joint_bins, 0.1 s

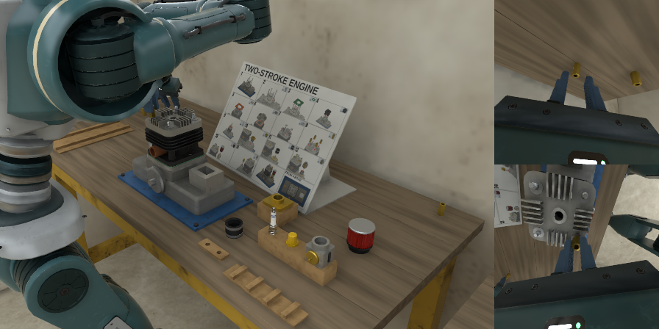R joints 94 -4 -96 99 93 -84 170, 312 105 230, 1 -1 -100, -92 -39 0, 13. L joints 67 48 -92 56 -115 44 49, 614 471 58, 42 21 -88, -46 89 -1, 29. Torso joints 437. Base. Camera -237 -821 619, 61 65 -46, 73 -69 0

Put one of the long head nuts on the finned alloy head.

128 128 128 128 128 128 128 63 128 128 128 128 128 128 128 66 128 128 128 128
